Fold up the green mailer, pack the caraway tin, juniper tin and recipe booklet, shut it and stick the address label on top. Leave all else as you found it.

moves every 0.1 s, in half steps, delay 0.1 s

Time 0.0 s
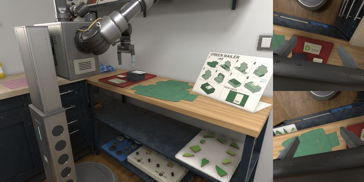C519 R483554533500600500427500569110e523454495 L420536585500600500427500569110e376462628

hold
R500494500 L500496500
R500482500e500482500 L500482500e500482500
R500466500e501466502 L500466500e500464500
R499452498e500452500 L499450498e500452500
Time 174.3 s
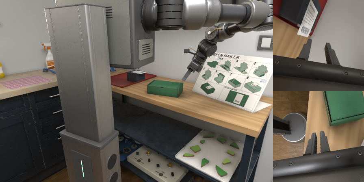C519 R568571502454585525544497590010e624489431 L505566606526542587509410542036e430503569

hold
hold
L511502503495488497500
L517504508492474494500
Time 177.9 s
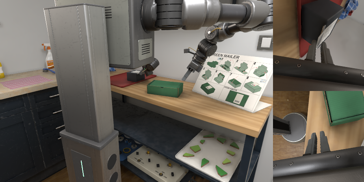C519 R568570502455585526544497590010e624489431 L511585616467545583462413532006e468526546

hold
hold
hold
hold
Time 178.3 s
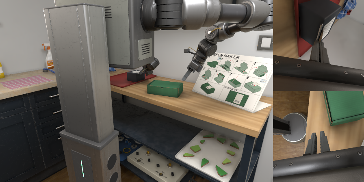C519 R568570502455585526544497590010e624489431 L511583617466544583463413531001e468525546

hold
L495490504
L495464504
L496428501e477478527
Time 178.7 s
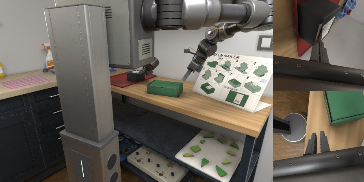C519 R568571502454585526544497590010e624489431 L511582617467545583463413532000e468525546

L502402499
L522394496496508499500
R500500500 L545402491489516499500
R505500511 L567420481483526499500
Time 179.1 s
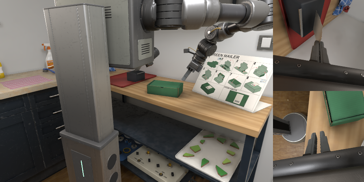C519 R568570502455585526544497590010e624489431 L513564616470547583463414535000e464521551

R509498523 L579442465477536500500
R512496534 L573468435477544498500
R514494542 L556490411480550497500e483566478
R516492548 L539508395484550496500e471608463
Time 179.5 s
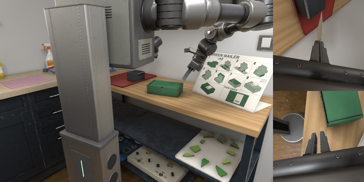C519 R570570507454585525544497590010e624489434 L527554607491559580474421556000e466518551

R516492549 L529514392489550497500e467616449
R516492548 L526516393493548496500e466604447
R518494547 L527516390496548495500e461590451
R518494547 L528516388500548494500e459574460
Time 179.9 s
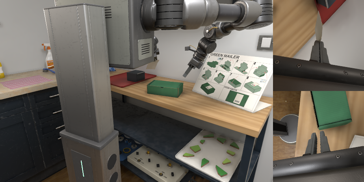C519 R573568516454585525544497590010e622488441 L534556586520565573493426567000e460539542

R516494548 L528516388504548493500
R516494548 L528514388508548491500
R516494548 L527512390509548489500
R515496544 L525512399512542490500
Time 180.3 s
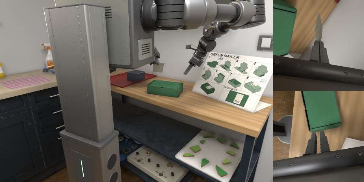C519 R577567526454585525544497590010e619487449 L540558564546561565511423563000e453550537

R513496538 L522512409512538490500e468410592
R512496534500498500500 L521516419510532491500e485378594
R513496530 L517526435508526491500e507358581
R510496526 L514536448507522494500e533354557
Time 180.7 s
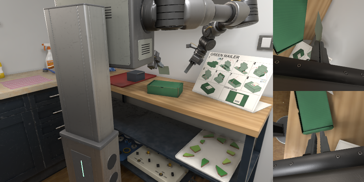C519 R579567532454585525544497590010e616486455 L544560548563552558519418554000e447534552

R509496523 L509540464505518496500e549368534
R509496523 L506542484501512498500e547404512
R507498517 L502540499500506500500
R503500512 L499526504
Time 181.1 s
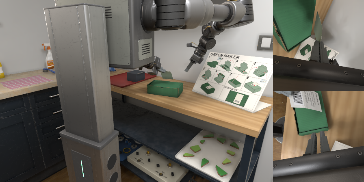C519 R581566538454585525543497590010e614486460 L546568541571548552522415548000e456509560

L499510502
hold
hold
R483504507498500494500 L496516495
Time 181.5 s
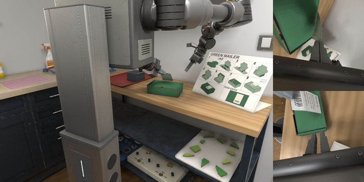C519 R581566539454585525543497590010e613486461 L546570541571548551523415548000e458507560

R465512516497500490500 L491532490
R442520529494500485500 L491538490498500501500
R431524536491502484500 L492536494496500501500
R424526540490502480500 L496534493494500502500
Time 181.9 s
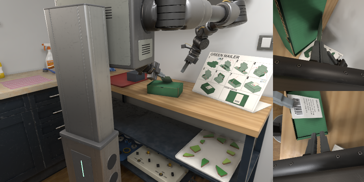C519 R574569543460589522543497590010e610486466 L545575539571549551523416548000e461506558

R426530538492502479500 L493534491
R429538537493500481500 L495530489497500503500
R437550533493500483500 L495526489497502503500
R446564530494500485500 L498522492
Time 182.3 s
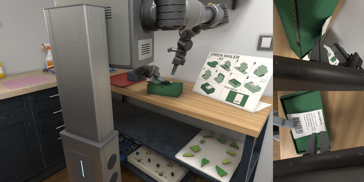C519 R560575550472594517543497590010e598487481 L544582538570551549524417551000e463507557

R459572522495502489500 L497518497498500501500
R477562513 L499512498
R493544504
R502520501502500499500
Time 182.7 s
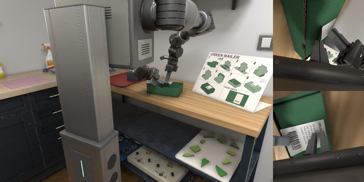C519 R552587554478597514544497590010e587494491 L544585537570552548525418551000e464509556

R501510498
hold
hold
L501494504500500500516
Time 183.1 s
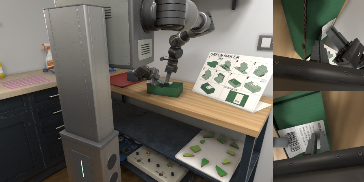C519 R552589554478596515544496590010e586495491 L544585537570552549525418551000e464509556

L504488505
L501488504
L498492494
L494492487
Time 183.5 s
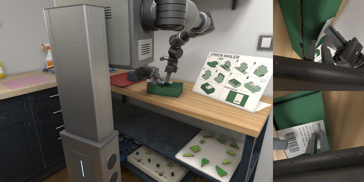C519 R552589554478596515544496590010e586495491 L544583537570552549525418551016e463509556

R502506499 L490488480
R501494498 L487484477
R500482492 L483482476498500501507
R488480474 L461484488489500505500e435536521
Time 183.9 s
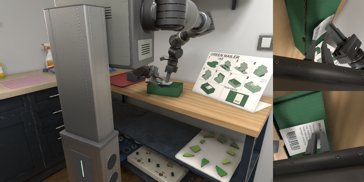C519 R552589554478597515544496590010e586495491 L542581534570552549525418551016e462510557

R479490454 L438484501480500510500e383570527
R474504451 L420486527474500512508e350586522
R482518472 L413490554472500512500e357554518
R493524490 L416496576474500512506e378500524
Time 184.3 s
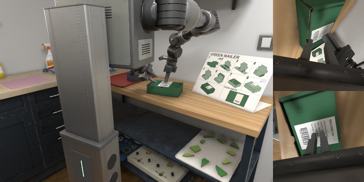C519 R549587546478596515544496590010e591494488 L530578535567562541530428562031e442522561

R502518499 L425498580476500511500
R502502499 L440500567482500509503
R501488496 L455498554486500508500
R495482483 L471500535491500505500
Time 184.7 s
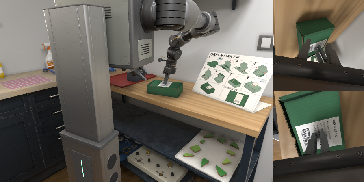C519 R548589546478596515544496590010e591496487 L515577549562572531535440572040e420520565

R482484457 L486498516
R474502445
R483520463 L501500498
R494526485
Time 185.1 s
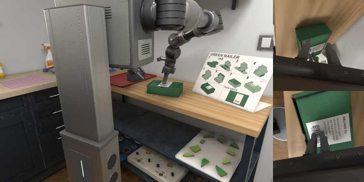C519 R545587538478596515544496590010e594494484 L512577552561574528535442574040e414517566

hold
R499508502
hold
hold
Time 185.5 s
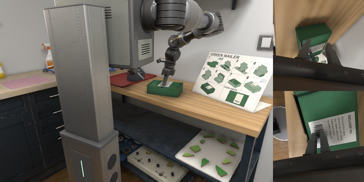C519 R545589537479597515544496590010e595496484 L513577552561574529535442574040e415517566

hold
hold
L501500504
hold
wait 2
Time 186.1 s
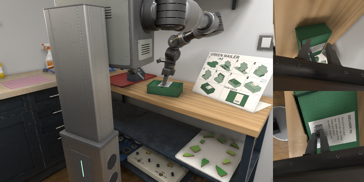C519 R545589537479597515544496590010e595496484 L513577552561574529535442574040e415517566

R498500501 L495496505501500502503
R500486500500500500505 L488490508501500502506
R510450493501500504500e521464486 L480484510
R524416483504500507519e542442465 L471480508498500501504
R548410465508498512500 L469476509
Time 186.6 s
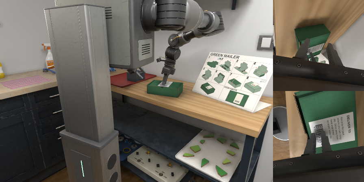C519 R545586537478596515544496590015e596494483 L511576554561574529536442573046e413516567

R568424454509498518514 L471474508500500500505
R584442445509498523500 L472476510
R587448446509500524512 L474476512500500500503
R579454450510500522500 L474478512
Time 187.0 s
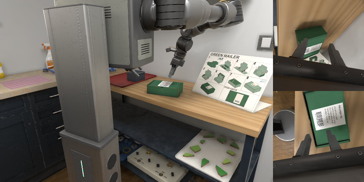C519 R557570529468592520544496590042e611485466 L505571556561574528536443574055e407511568

R568456456510498520506 L474482510
R552464464506498515500 L479484506
R538474474505500511500 L485488506
R521488488502500506500 L493494504
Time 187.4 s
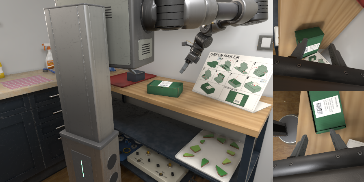C519 R571561520455586526544496590060e621484445 L500567558561574528536443574058e401508568

hold
hold
hold
hold
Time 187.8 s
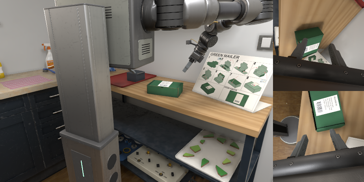C519 R574560518453584526544496590060e622484442 L499566558561574528536443574058e400507568

hold
hold
L499500498
hold
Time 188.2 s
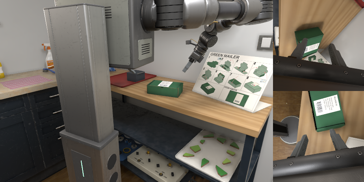C519 R574560518453584526544496590060e622484442 L499566558561574528536443574058e400507568

hold
hold
hold
hold
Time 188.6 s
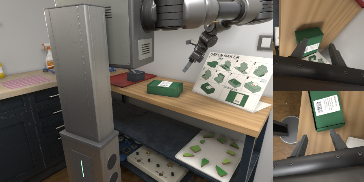C519 R574560518453584526544496590060e622484442 L499566558561574528536443574058e400507568

hold
hold
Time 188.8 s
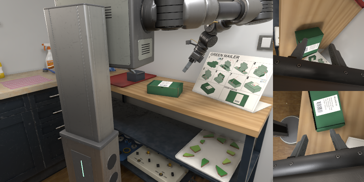C519 R574560518453584526544496590060e622484442 L499566558561574528536443574058e400507568

hold
hold
hold
L499500498
done
